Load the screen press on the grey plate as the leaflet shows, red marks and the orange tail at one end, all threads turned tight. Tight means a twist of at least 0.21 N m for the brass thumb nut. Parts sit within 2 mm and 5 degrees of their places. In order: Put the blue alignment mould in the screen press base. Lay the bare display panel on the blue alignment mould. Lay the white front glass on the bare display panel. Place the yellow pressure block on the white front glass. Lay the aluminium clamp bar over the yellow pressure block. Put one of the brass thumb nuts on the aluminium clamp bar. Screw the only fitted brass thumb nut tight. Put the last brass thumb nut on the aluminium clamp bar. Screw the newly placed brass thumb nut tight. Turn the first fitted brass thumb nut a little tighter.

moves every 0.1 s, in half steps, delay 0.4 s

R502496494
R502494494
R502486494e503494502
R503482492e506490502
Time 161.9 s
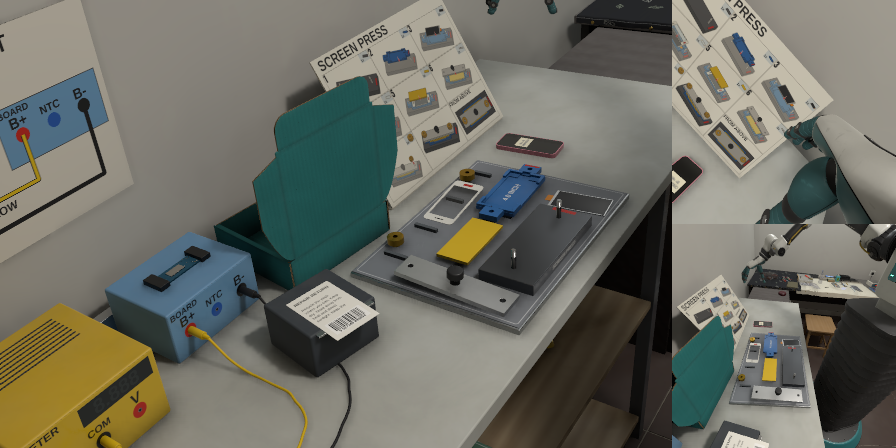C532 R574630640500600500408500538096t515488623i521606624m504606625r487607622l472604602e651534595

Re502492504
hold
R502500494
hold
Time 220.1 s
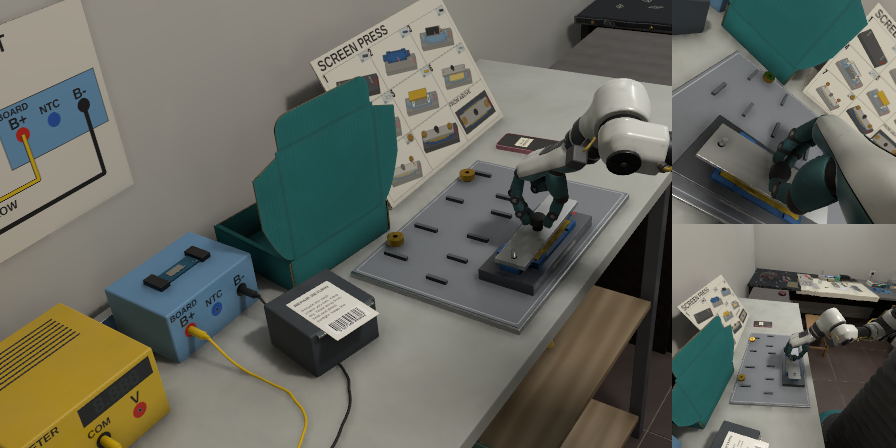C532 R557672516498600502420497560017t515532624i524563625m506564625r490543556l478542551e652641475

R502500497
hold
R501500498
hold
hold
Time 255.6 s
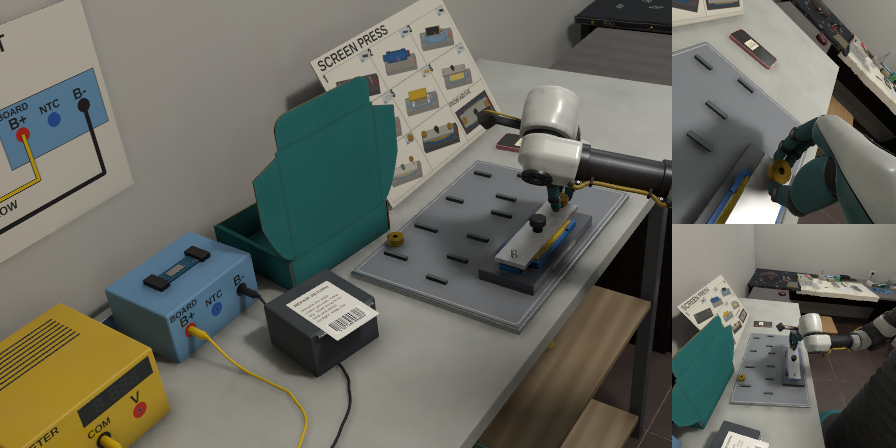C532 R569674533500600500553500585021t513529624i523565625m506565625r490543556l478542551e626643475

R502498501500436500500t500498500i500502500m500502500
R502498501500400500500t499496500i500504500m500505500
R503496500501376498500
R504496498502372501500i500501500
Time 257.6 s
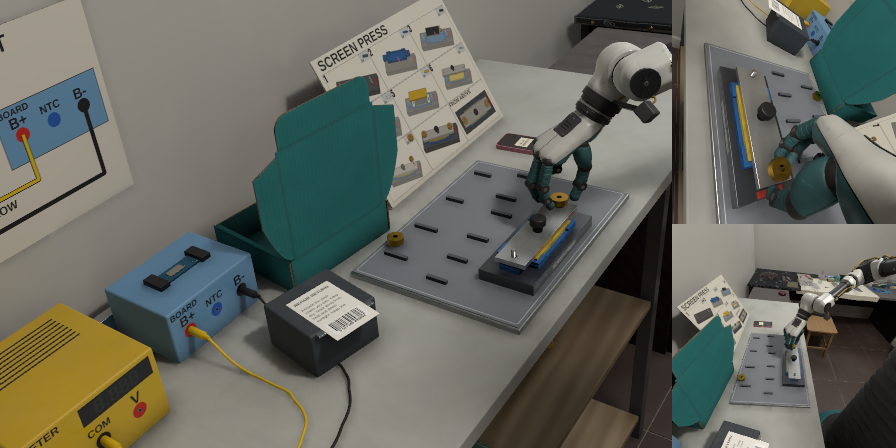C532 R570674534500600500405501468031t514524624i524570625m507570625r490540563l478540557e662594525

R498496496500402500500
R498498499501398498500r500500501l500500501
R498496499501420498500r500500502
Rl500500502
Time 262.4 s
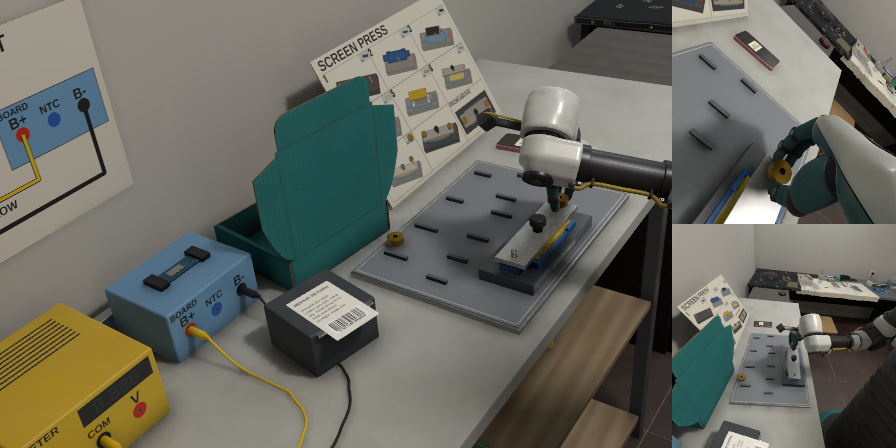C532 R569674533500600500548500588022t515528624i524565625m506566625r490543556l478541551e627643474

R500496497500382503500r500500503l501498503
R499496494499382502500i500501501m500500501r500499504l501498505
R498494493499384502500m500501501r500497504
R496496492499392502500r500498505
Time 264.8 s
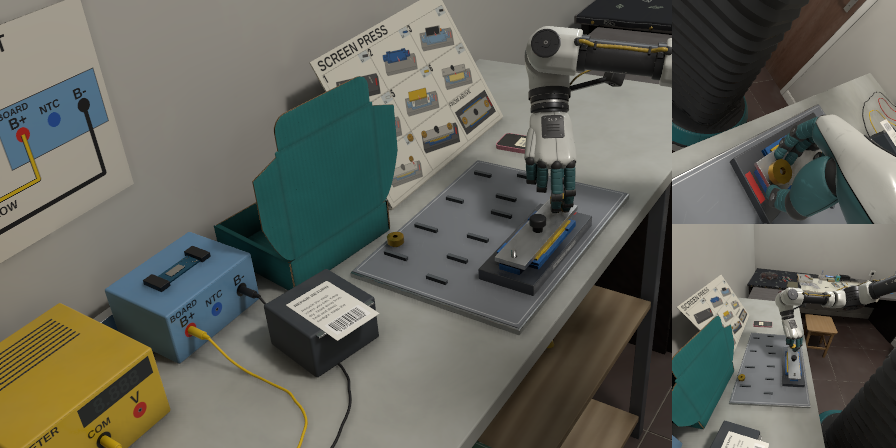C532 R569674533500600499487499401031t515524624i524569625m506570626r490540565l478539559e634619515

Rt500511500i500491500m500494499
Ri500489500
Rt500505500m500495500
Ri499500500m500499500
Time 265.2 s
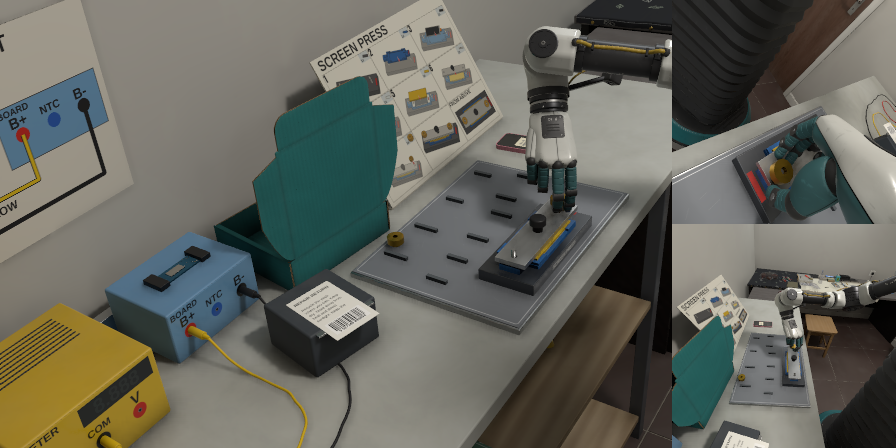C532 R570674533500600500488500401031t515524624i524570625m506570626r490540566l478539559e634619515

Rt501508497i498498498m500497498r500500498l501500499
Rt502515495i498496497m500494497r500500497l501500497
R501498498502518501500t502515495i499494498
R501498498502556501500i499493498m500493497r500500497
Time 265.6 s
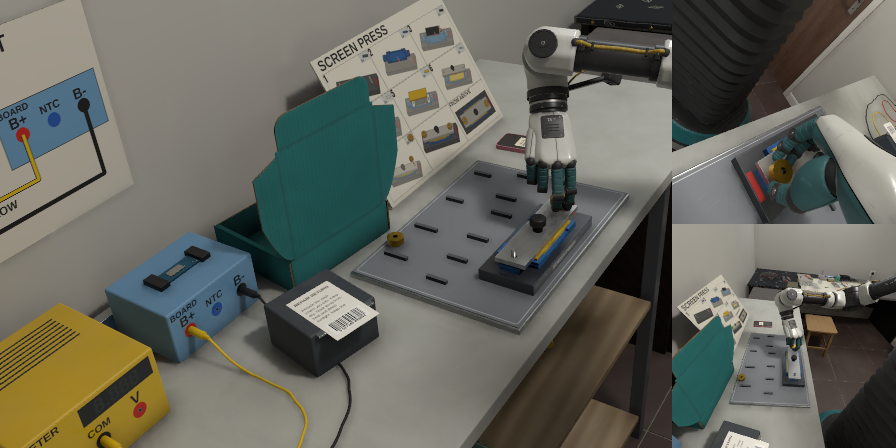C532 R569674533500600500488500401023t515528625i525564626m506566626r490540566l478539559e634619515

R503496500502588501500m500493498r500500497l501500498
R503496500500600500500t501513497l501501498
R503496500500600500500t501512497m500492498r500500497l500501498
R500496500499586502500
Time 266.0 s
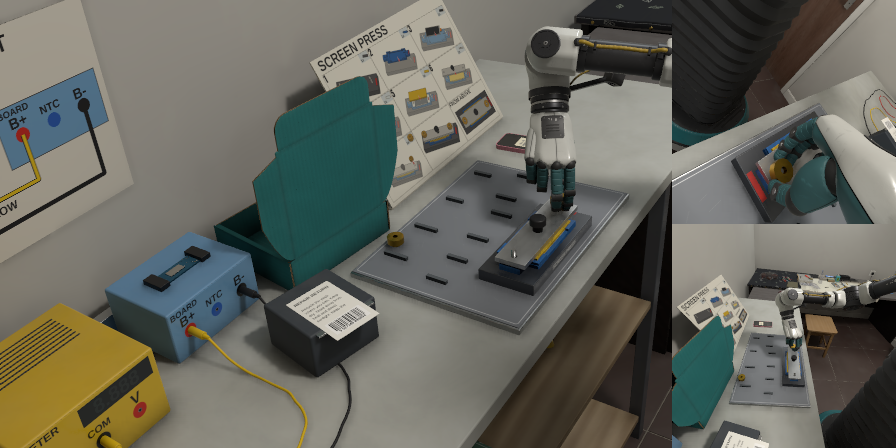C532 R569675533500600500480500402021t515530624i524566625m506567625r490540563l479539556e635618515

R500496500500572503500i499492498r500501497l500500498
R500498500502564501500
R500498500502562501500m499491497l500501498
R500496500500562500500r499501498
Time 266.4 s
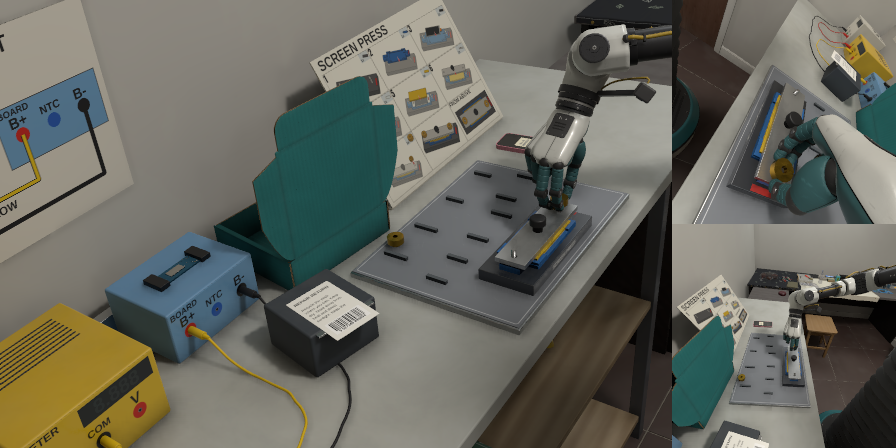C532 R570675533501600500424501434021t515531624i524566625m506568626r490540560l479540554e654605522

R500496500500560500500
R498496499502560501500
R498496499502564501500r500502499l500501499
R500496500502576501500
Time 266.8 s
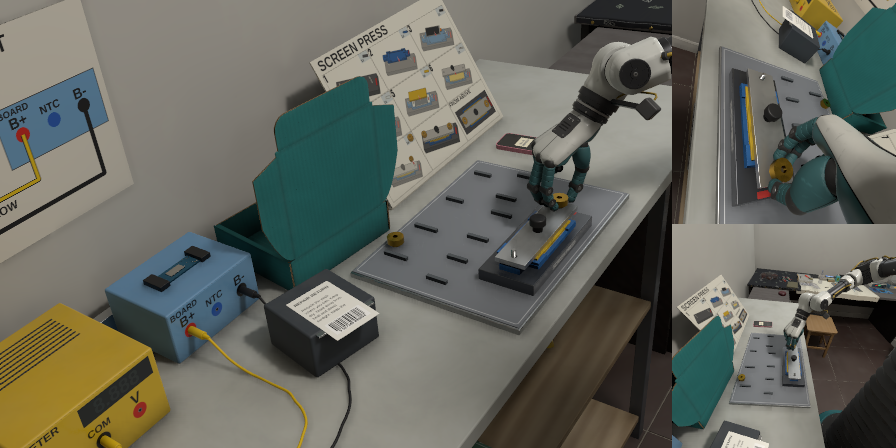C532 R570675533500600500404500473021t515531624i524566625m506567626r491541557l479541552e663594525

R500496500501590498500
R499496502501600498500
R499496502503608500500
R499496502503610500500t498512496m500493497
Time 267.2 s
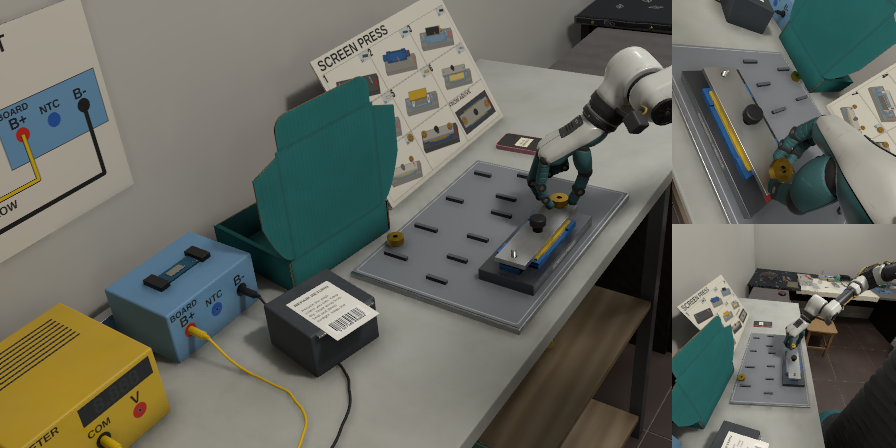C532 R570675533500600499401500515021t516531624i524566625m506567625r490543556l478542551e668599520

R499498502501614498500
R499498502501618498500
R500498500501616498500t498515496i499494499m500496499
R500498500500616497500
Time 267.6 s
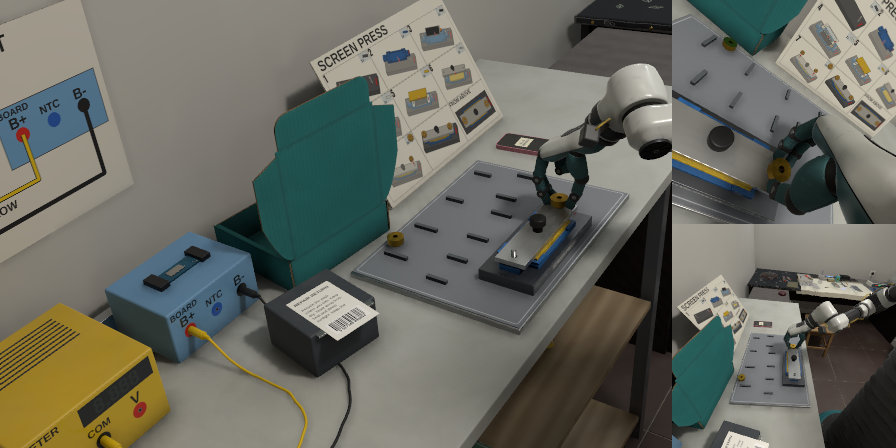C532 R570675533499600500433500574021t517530624i524566625m506565625r490543556l478542551e667623499

R500498500500614497500
R500496500501588496500
R503496500502546497500
Rt502513497i499497499
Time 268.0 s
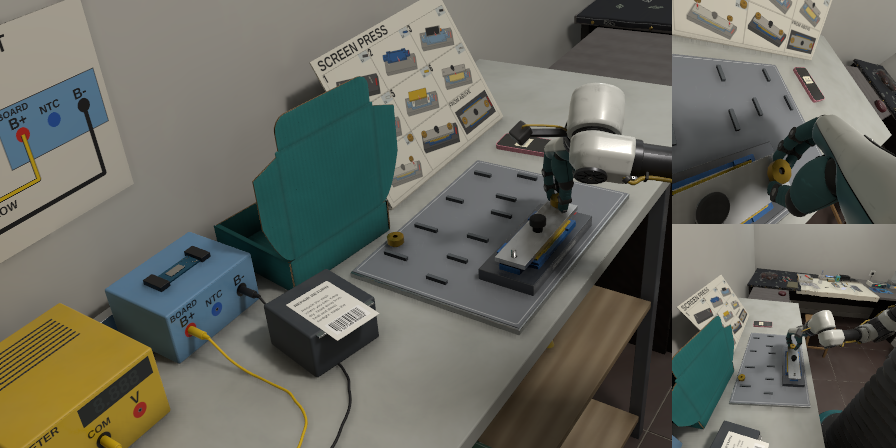C532 R569675533499600500517501599021t514528624i524564625m506565625r490543556l478542551e638643476

R504496498500500500500t503514496i499497499m500495498
Rt504515496i499496499
R503498500500496500500t502511497i499497499m500496498
R503498500500488500500t500503500i500499500m500499500
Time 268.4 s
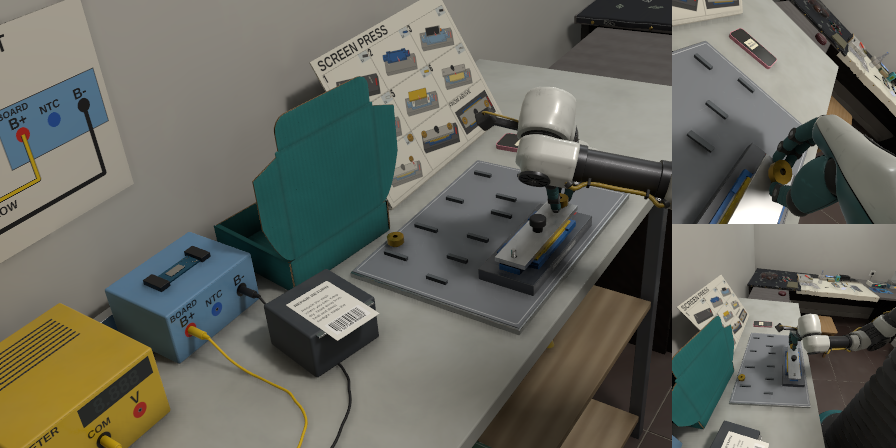C532 R569675533500600501554499584021t513528624i524563625m506565625r490543556l478542551e625643475

R504498498500472500500t499498500i500501500m500502500
R506498499500436500500t499497500i500503500m500504500
R506498499498402499500t499496500i500504500m500505500
R503496500500384500500m500503500
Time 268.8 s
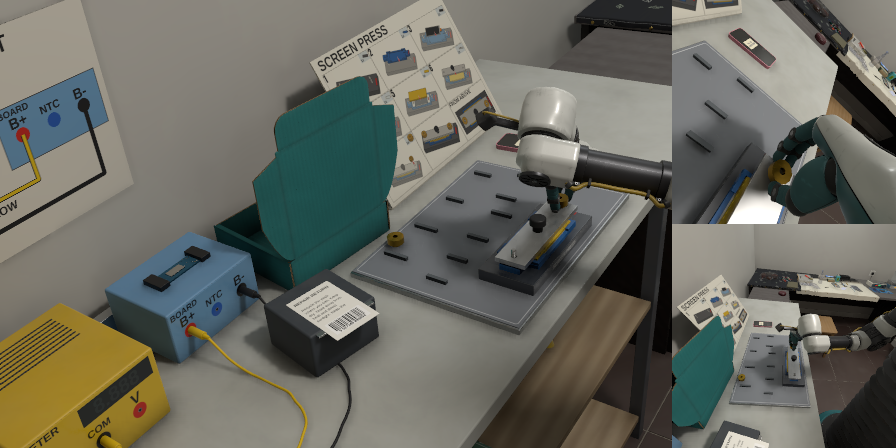C532 R569675533500600501553499585021t514528624i524564625m506565625r490543556l478542551e625643475

R501496498500380500500t499498500i500502500
R500496497502380501500t500499500i500501500r500498504l500498503
R498496496499378502500t501500499
R496496495499378502500i500501500r500498507l501498506
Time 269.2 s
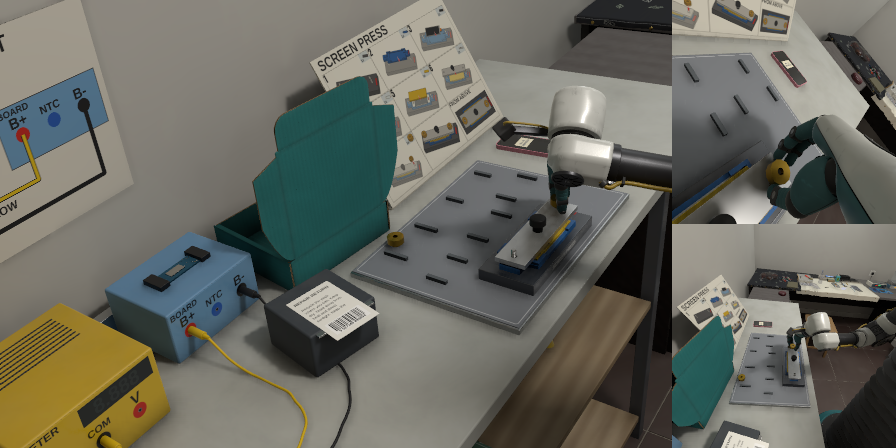C532 R570675533501600500500500600030t513524625i524568625m506570625r490543556l478542551e642642477

R498496493499382502500r500500504l500500504
R498496493499392502500t501500500r500500504l500500502
R498496493497406500500l500500502
R496496495499418502500i499499500r500500502
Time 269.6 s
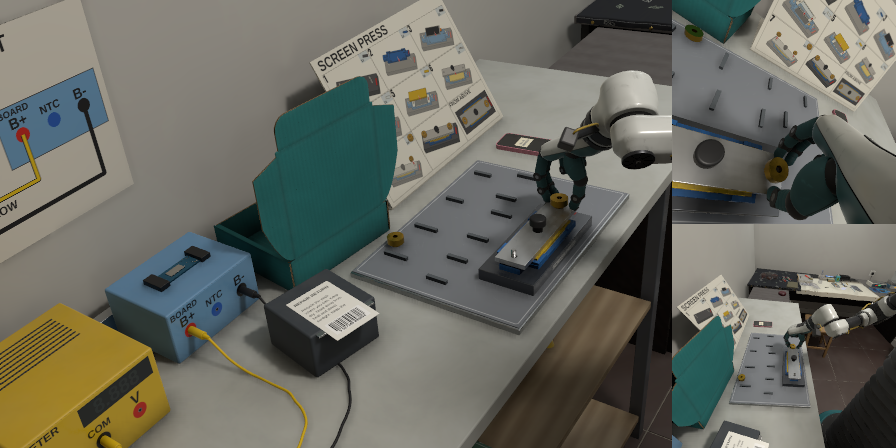C532 R570675534501600501436500577031t514523624i524569625m506570625r490541559l478540553e661631491

R496496495499428502500
R498496496499434502500r500499501l501500501
R500496497497438500500r500499501
R500496500500438500500
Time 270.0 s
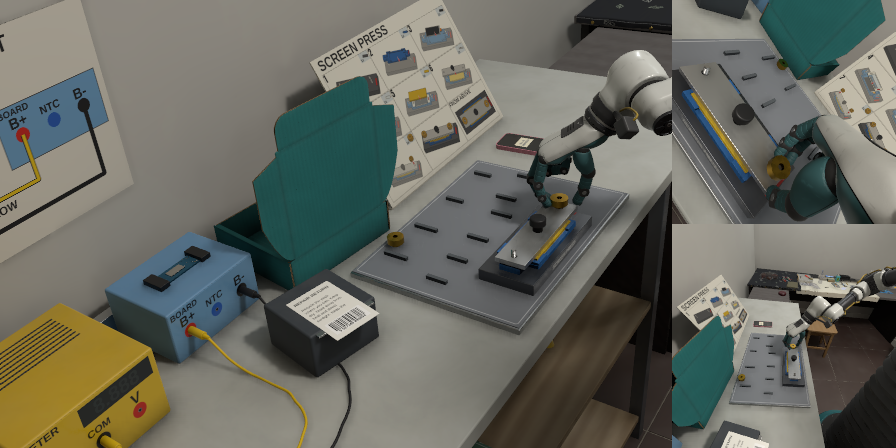C532 R570675534501600501402501518032t515523624i524571625m506570625r490541564l478540557e670605515

R500496497500436500500l500499501
R498498496500432500500
R498498496498430499500i500498499
R498498496498418499500
